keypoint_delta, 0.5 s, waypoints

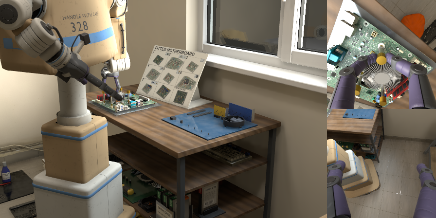R -171 281 1077, 48 65 59, 71 12 -70, 126, tips 0 -74 146, 0 74 147. L -271 573 2069, 0 100 0, -96 0 28, 11, tips 0 14 146, 0 -13 146. Base. Camera 651, 0 30 95, 100 1 0

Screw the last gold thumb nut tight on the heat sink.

R499500499500500500500501500 L500499499515501506484501494t500476488i500532481
